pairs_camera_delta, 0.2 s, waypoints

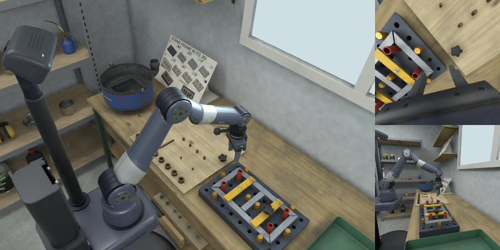R 206 128 1364, -1 73 68, -27 -66 70, 58. Base. Camera 1169, 1 -73 -68

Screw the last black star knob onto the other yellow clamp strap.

position x=-16 y=-13 z=+33 rotation rx=+0.4 ry=-11.6 rz=-10.9 | base forward=+0 left=+0 turn_left=+0.0
